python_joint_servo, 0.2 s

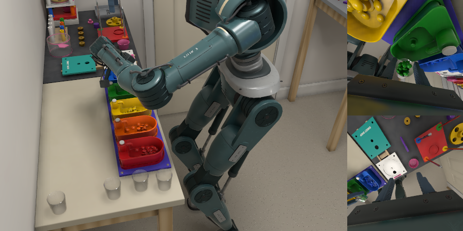R joints 105 84 -100 120 -86 94 -127, 354 -378 209, 0 0 -100, -30 -95 0, 60. L joints 66 16 -87 89 103 -79 99, 325 -50 69, -51 -29 -81, 50 -86 0, 44. Torso joints 410. Base. Camera 456 1056 801, -18 -76 -63, -97 23 0
right.servo_j([1.836, 1.472, -1.740, 2.093, -1.503, 1.641, -2.216])
right.gripper.move(0.060)
left.servo_j([1.160, 0.273, -1.518, 1.561, 1.793, -1.378, 1.735])
left.gripper.move(0.044)
torso.move(0.410)
base.move(0.000, 0.000, 0.000)

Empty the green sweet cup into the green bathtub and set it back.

left.servo_j([1.122, 0.277, -1.484, 1.500, 1.866, -1.402, 1.656])
left.gripper.move(0.042)
